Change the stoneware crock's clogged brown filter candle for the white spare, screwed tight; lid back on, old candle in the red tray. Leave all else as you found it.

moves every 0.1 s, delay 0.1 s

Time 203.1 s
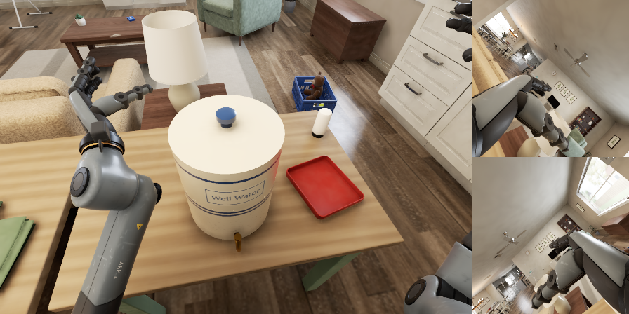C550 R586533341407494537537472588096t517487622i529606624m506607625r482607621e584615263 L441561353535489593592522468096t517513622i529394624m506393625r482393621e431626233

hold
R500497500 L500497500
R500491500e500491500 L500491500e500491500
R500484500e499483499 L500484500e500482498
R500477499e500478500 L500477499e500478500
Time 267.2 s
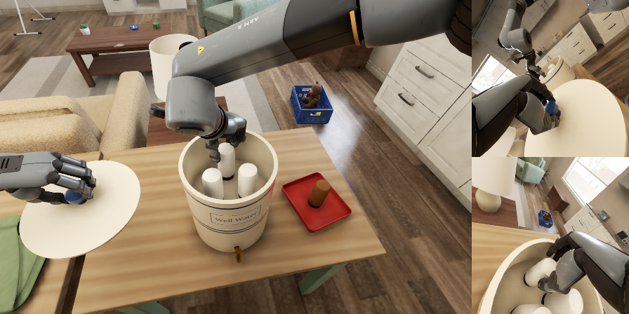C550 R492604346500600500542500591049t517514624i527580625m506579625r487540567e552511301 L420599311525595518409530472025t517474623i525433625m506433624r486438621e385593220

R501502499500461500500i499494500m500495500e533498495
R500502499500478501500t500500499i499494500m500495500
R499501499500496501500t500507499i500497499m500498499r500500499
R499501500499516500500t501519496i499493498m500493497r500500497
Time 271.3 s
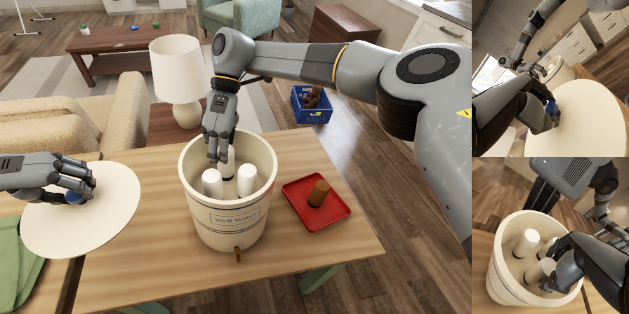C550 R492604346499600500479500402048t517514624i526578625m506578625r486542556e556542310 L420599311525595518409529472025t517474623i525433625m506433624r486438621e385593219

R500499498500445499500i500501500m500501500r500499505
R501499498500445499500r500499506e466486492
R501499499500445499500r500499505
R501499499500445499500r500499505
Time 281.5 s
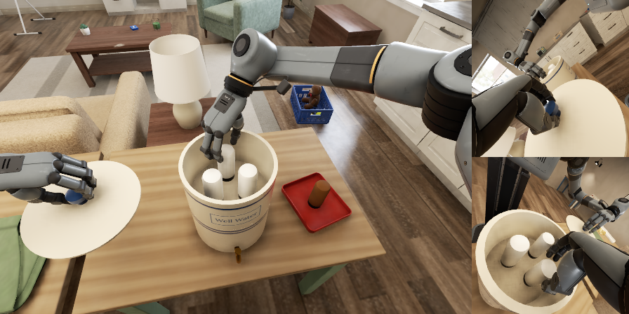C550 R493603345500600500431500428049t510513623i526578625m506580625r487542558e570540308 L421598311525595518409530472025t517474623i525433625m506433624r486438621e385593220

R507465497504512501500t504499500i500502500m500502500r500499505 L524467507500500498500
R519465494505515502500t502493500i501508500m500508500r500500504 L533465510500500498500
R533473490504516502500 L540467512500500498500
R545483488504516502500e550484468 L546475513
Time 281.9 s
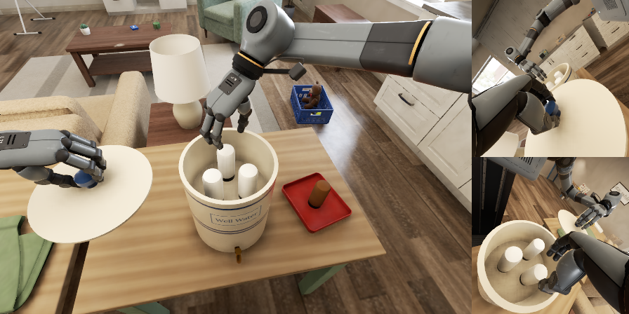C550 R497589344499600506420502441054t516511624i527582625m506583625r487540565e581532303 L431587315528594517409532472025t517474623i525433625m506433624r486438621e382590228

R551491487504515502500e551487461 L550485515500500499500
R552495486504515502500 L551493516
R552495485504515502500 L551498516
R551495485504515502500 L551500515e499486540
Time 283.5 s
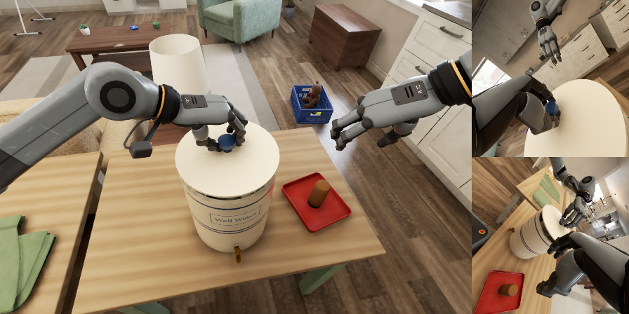C550 R559580329501597526400500505065t516506624i527587625m506588625r487540567e623528241 L494585335529594517410533472025t517474623i525433625m506433624r486438621e387577281

R501500499
L500500499
L500505499499500500500
L500509499
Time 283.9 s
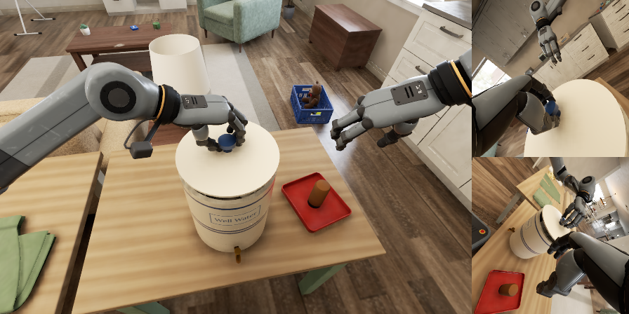C550 R559580329501597526400500505065t516506624i527587625m506588625r487540567e623528241 L494586335529594517410533472025t517474623i525433625m506433624r486438621e387578281

L500509499
L501507499
L500506498
L500505499
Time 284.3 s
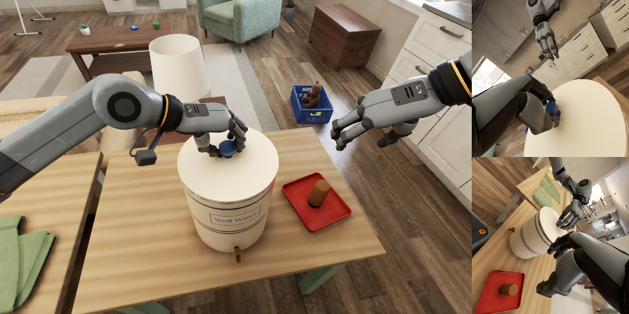C550 R559580329501597526400500505065t516506624i527587625m506588625r487540567e623528241 L494591335529594517410533472025t517474623i525433625m506433624r486438621e387580280

L500501499
hold
hold
L500502500t503480495i499516495m499510496
L500501500t501493499i500506499m500504499
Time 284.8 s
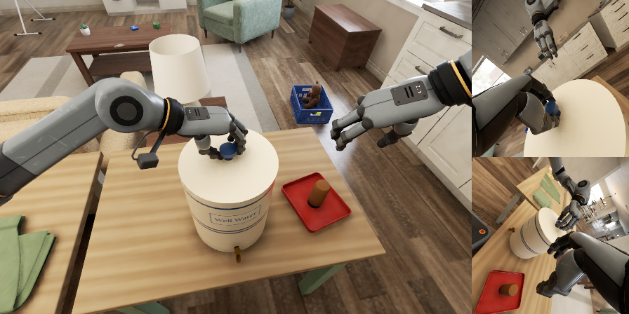C550 R559580329501597526400500505065t516506624i527587625m506588625r487540567e623528242 L494592335529594517410532472025t517474623i525432625m506432624r486438621e387580280

L500500500t500501500i500499500m500499500r500499500
Lt500502500i500499500m500499500r500498500
L500499500t500502500i500499500m500498500r500497500
L500498500t500503500i500498500m500498500r500497500
Lt500506500i501494499m500495499r499493500
L499497500t500512501i501489500m500489500r499487500
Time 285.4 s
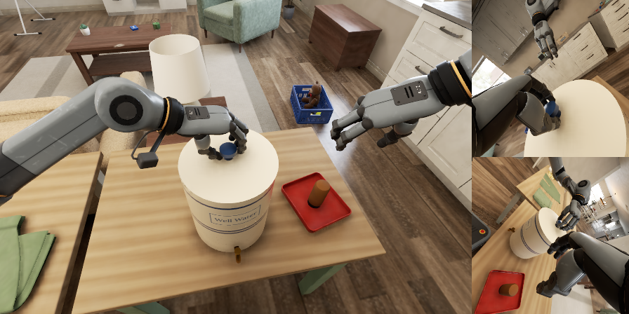C550 R559580329501597526400500505065t516506624i527587625m506588625r487540567e623528242 L495591335529594517410533472032t517478623i526430625m506429625r486435621e387580280

L498493499t500514500i501488500m500488500r498483500
L495487497t500508500i501492500r499489500
L487478495t500503500r499493500
L477472495m500499500
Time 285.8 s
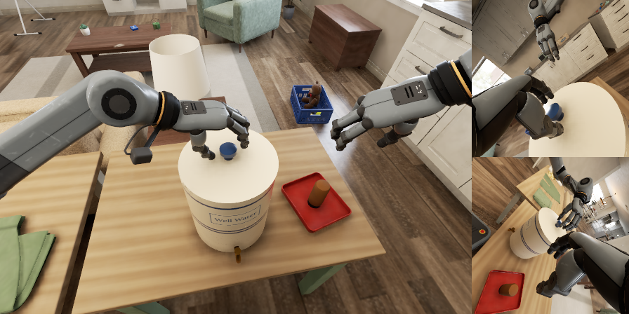C550 R559580329501597526400500505065t516506624i527587625m506588625r487540567e623528242 L493587334529594517410533472056t517490623i527417625m506417624r484419621e386578280

L464475495
L454482496e483495467
L449487497e485499464
L449489498e488503465
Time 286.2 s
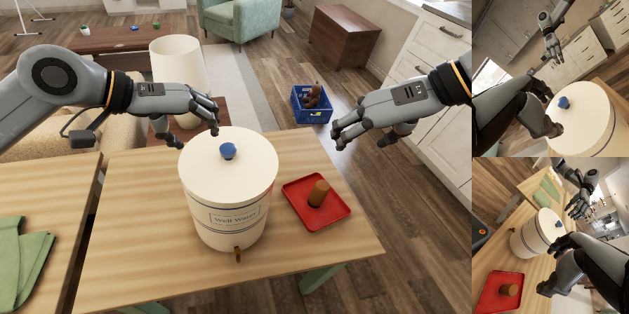C550 R559580329501597526400500505065t516506624i527587625m506588625r487540567e623528242 L476577332529594517410533472057t517490624i527417625m506417624r484417621e379574270

L452491498e492504470
L458492498e496504478
L470494498
L482497499
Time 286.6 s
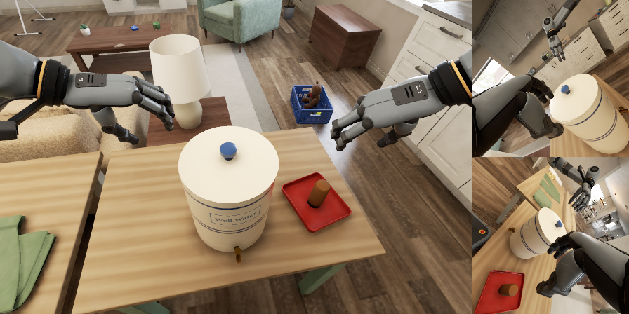C550 R559580329501597526400500505065t516506624i527587625m506588625r487540567e623528242 L457573331529594517410533472057t517490624i527417625m506417624r484417621e376576257

L491499500
hold
hold
hold
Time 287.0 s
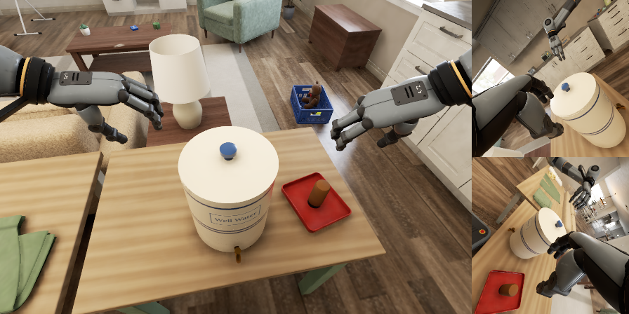C550 R559580329501597526400500505065t516506624i527587625m506588625r487540567e623528242 L454572330529594516410532472057t517490624i527417625m506417624r484417621e375576255

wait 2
L500501501
hold
L500500501
hold
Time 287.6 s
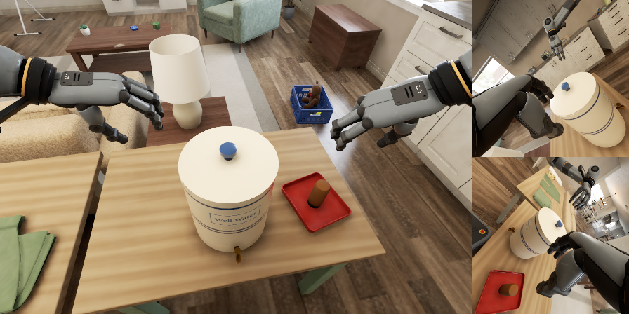C550 R559580329501597526400500505065t516506624i527587625m506588625r487540567e623528242 L454573331528594516409532472057t517490624i527417625m506417624r484417621e375576255

hold
hold
hold
hold
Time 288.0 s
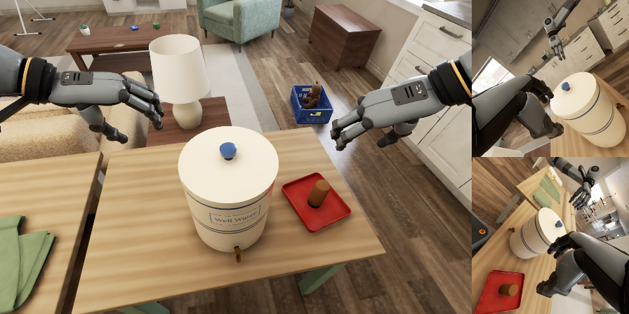C550 R559580329501597526400500505065t516506624i527587625m506588625r487540567e623528242 L454573331528594516410532472057t517490624i527417625m506417624r484417621e375576255

hold
hold
hold
hold
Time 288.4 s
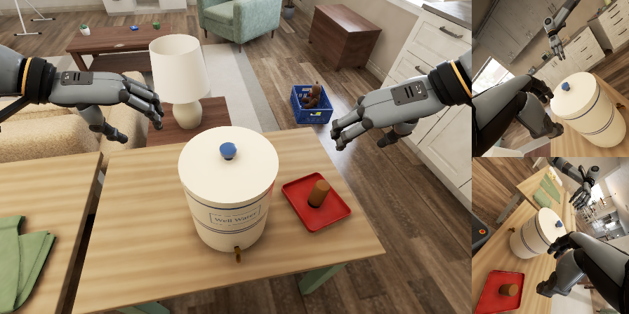C550 R559580329501597526400500505065t516506624i527587625m506588625r487540567e623528242 L454573331528594516410532472057t517490624i527417625m506417624r484417621e375576255

done
